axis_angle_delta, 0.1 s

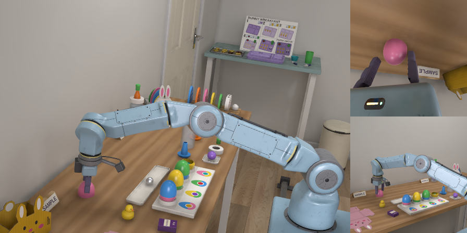R 733 244 38, 5 2 -100, -48 88 0, 65. Base. Camera 210 1391 750, 22 -91 -34, -96 -27 10

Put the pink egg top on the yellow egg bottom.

position: 0.1 -0.3 -1.9; rotation: 0.57 -0.80 -0.20 0.1
base: 0.0 0.0 0.0
